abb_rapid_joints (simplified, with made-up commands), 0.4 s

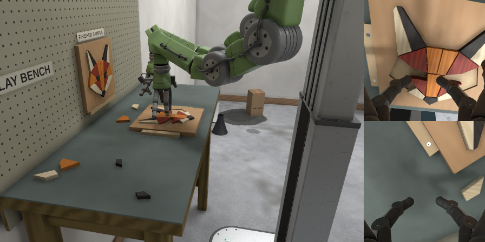R joints 12 11 23 75 126 141 57, 526 -296 61, 0 0 -100, 55 84 0, 126, tips 18 -100 130, 18 104 128, -18 26 147, -18 -26 147. L joints -38 0 47 55 133 132 -92, 433 -84 59, -3 0 -100, 13 -99 0, 126, tips 18 91 138, 18 -104 128, -18 -29 147, -18 28 147. Torso joints 796. Base. Camera 142 895 449, 20 -90 -39, -98 -22 0
T_ROB_R: MoveAbsJ [12.3,10.9,23.0,75.3,125.7,140.6,56.7], v10, fine, tool0;
T_ROB_R: g_MoveTo 126.1;
T_ROB_R: Set_thumb [18.4,-100.2,130.0];
T_ROB_R: Set_index [18.4,104.0,127.8];
T_ROB_R: Set_middle [-18.4,26.2,146.7];
T_ROB_R: Set_ring [-18.4,-25.8,146.5];
T_ROB_L: MoveAbsJ [-37.8,0.4,47.2,55.5,133.2,131.5,-92.3], v10, fine, tool0;
T_ROB_L: g_MoveTo 126.1;
T_ROB_L: Set_thumb [18.4,90.7,137.9];
T_ROB_L: Set_index [18.4,-103.6,128.2];
T_ROB_L: Set_middle [-18.4,-28.5,147.2];
T_ROB_L: Set_ring [-18.4,28.5,147.2];
Set_torso [795.7];
Set_base [0.0,0.0,0.0];

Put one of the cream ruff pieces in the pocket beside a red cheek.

T_ROB_R: MoveAbsJ [2.7,24.1,14.3,65.9,132.5,131.1,73.0], v300, fine, tool0;
T_ROB_R: Set_thumb [18.4,-100.7,129.7];
T_ROB_R: Set_index [18.4,103.5,127.4];
T_ROB_R: Set_middle [-18.4,25.6,146.6];
T_ROB_R: Set_ring [-18.4,-25.9,146.5];
T_ROB_L: MoveAbsJ [-22.9,-3.9,49.6,59.8,130.2,135.0,-85.1], v300, fine, tool0;
T_ROB_L: Set_thumb [18.4,90.8,137.8];
T_ROB_L: Set_index [18.4,-103.5,128.3];
T_ROB_L: Set_middle [-18.4,-28.3,147.2];
T_ROB_L: Set_ring [-18.4,28.2,147.1];
Set_base [0.0,0.1,0.0];
